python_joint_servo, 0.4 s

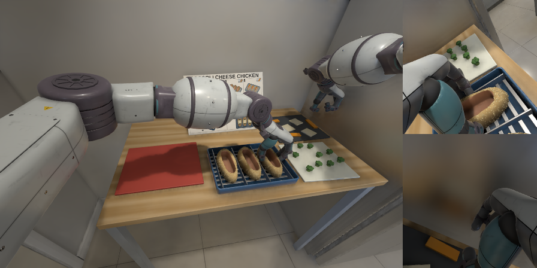R joints -36 137 26 53 96 -71 101, 840 -735 965, 0 -1 -100, -11 -99 1, 21, tips 24 30 133, 25 87 135, 8 54 93. L joints 121 2 -100 85 99 -43 -11, 620 -354 918, 0 0 -100, 2 100 0, 55, tips 22 -20 153, 30 -94 155, 6 -96 154. Torso joints 407. Base. Camera 232 -13 1371, 78 -11 -61, -14 -99 0
right.servo_j([-0.629, 2.399, 0.452, 0.924, 1.670, -1.236, 1.769])
right.gripper.move(0.021)
right.move_thumb(0.024, 0.030, 0.133)
right.move_index(0.025, 0.087, 0.135)
right.move_middle(0.008, 0.054, 0.093)
left.servo_j([2.117, 0.027, -1.750, 1.491, 1.730, -0.757, -0.192])
left.gripper.move(0.055)
left.move_thumb(0.022, -0.020, 0.153)
left.move_index(0.030, -0.094, 0.155)
left.move_middle(0.006, -0.096, 0.154)
torso.move(0.407)
base.move(0.000, 0.000, 0.000)

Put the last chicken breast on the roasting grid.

right.servo_j([-0.645, 2.400, 0.454, 0.920, 1.670, -1.227, 1.774])
right.move_index(0.025, 0.087, 0.134)
right.move_middle(0.009, 0.054, 0.094)
left.servo_j([2.118, 0.026, -1.750, 1.489, 1.729, -0.760, -0.192])
left.gripper.move(0.040)
left.move_thumb(0.022, -0.026, 0.152)
left.move_index(0.029, -0.091, 0.154)
left.move_middle(0.006, -0.094, 0.155)
